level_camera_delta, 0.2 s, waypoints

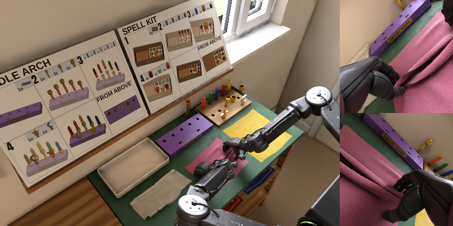R 285 1079 774, -1 100 0, -65 -1 76, 51, tips 13 8 105, 18 72 105, 3 72 105, -11 72 103, -23 74 92. L 152 1079 657, 0 100 1, 65 1 -76, 8, tips 13 -30 104, 18 -50 105, 3 -50 105, -11 -49 102, -23 -51 92. Base. Camera 1091, 0 72 70, 100 0 0

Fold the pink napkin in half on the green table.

R500503501500500500502t499498500i499501500m501501500r500500500 L500504500499500500505t500503500i500499500m500499501r500497500l500497500 B500500500
